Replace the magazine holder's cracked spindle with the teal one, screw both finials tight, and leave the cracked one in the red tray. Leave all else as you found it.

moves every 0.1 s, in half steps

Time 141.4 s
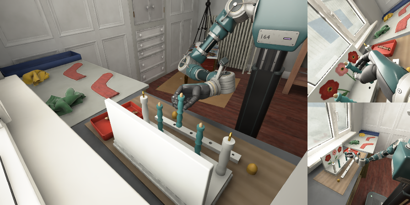C533 R522578360452516414413497549013t515531624i524560626m506558625r490542556l478541551e551588465

R479508452e541526453
R486506475e518512479
R496502492
hold
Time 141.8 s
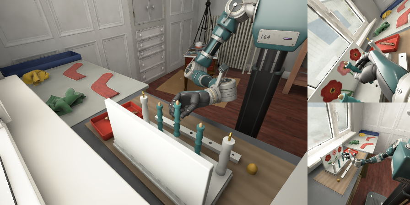C533 R518579351449513415414500552013t515531625i524560626m506558626r490543556l478541551e556591458

hold
hold
R504510501
R506522499499500502500
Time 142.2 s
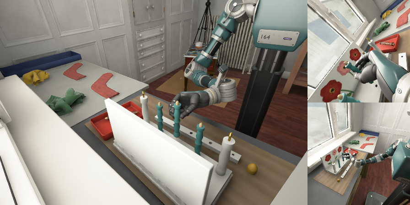C533 R518581352449513415414500552013t515531625i524560626m506558626r490543556l478541551e556591459

R507528500
R507524500499500502500e519510504
R504514501e515508504
hold
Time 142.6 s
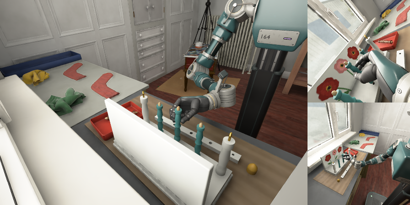C533 R519585351449512415414499552013t515531625i524560626m506558626r490543556l478541551e560593459

hold
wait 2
R503502500497500500500e508504499
R504506498e517508500
R504508498497500500500e521510498
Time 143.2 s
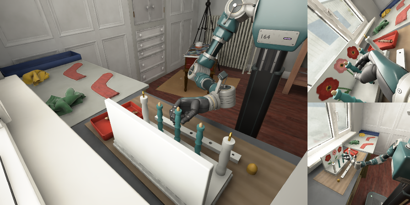C533 R519585351449511415414500552013t515531625i524560626m506558626r490543556l478541551e561594459

R503508500e518510499
R502508501e512508501
R503508500
hold
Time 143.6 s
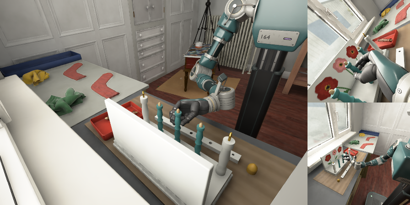C533 R519587351449510415414501552013t515531625i524560626m506558626r490543556l478541551e564595459

hold
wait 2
Rt502511497i499492497m500496498
Rt501504499i500497499m500499499
Rt500499500i500501500m500501500
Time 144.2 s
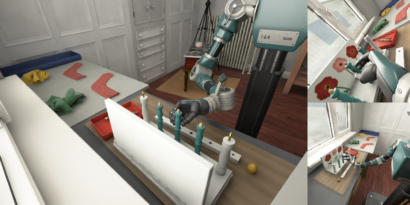C533 R519587351449510415414501552014t515530625i524560626m506559625r490543556l478541551e564595459

Rt500499500i500502500m500502500
Rt500499500i499502500m500502500
Rt500498500i499502500m500503500
Rt500495500i500506500m500507500r500499501l500499501
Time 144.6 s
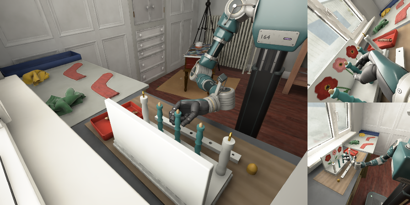C533 R519587351449510415414501552018t515529625i523563626m506561625r490543556l478541551e564595459

Rt500490500i500510500m500512500r500500503l501498503
Rt500493500r500499504l501498505
Rr500497504
Rr500497504
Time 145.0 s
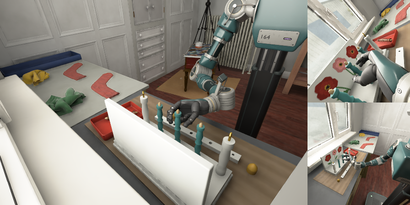C533 R519587351449510415414501552037t515520625i524572626m506573625r490540561l479539556e564595459

Rr500498504l500500502
Rr500500502
Rr500500502l500500502
hold
Rr500500502l501500502
Rt500501500r500501501
Rr500501501
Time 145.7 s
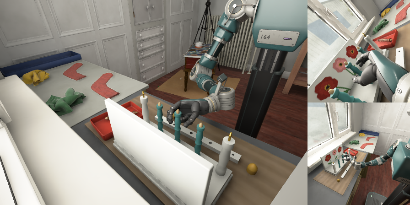C533 R519587351449510415414501552037t515521625i524573626m506573625r490540566l479539559e564595459

hold
R503498502
R511494516
R522484531t500504500i500495500m500497500
R530466543t500506500i500492500m500495500
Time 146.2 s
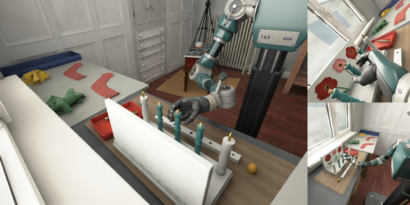C533 R521586354449511415414501552035t515522625i524572626m506572625r490540566l479539559e565596462

R529446542t500506500m500495500e497496530
R520424527t500506500i500492499m500495500e487492510
R510410507502498501500t500505500i500492499m500495500e480490487
R502426497512492501500t500505500m500495500e471486488
